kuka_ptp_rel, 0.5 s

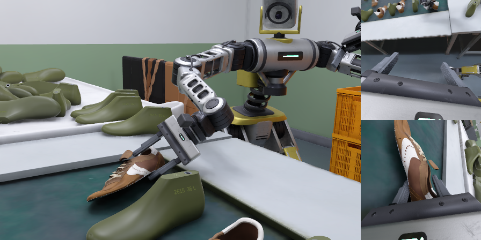R joints 76 62 -90 56 -143 89 -138, 431 -695 25, -22 -80 -56, -55 -37 75, 56. L joints 69 31 -33 127 -93 88 -11, 365 21 256, 27 -73 -62, -93 -5 -35, 110. Torso joints 273. Camera 1223 -983 324, -88 42 -22, 43 90 1

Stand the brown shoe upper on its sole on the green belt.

R: PTP_REL {A1 0.24, A2 -1.37, A3 0.02, A4 -1.11, A5 -0.04, A6 0.37, A7 -0.07}
R: GRIP(66.2)
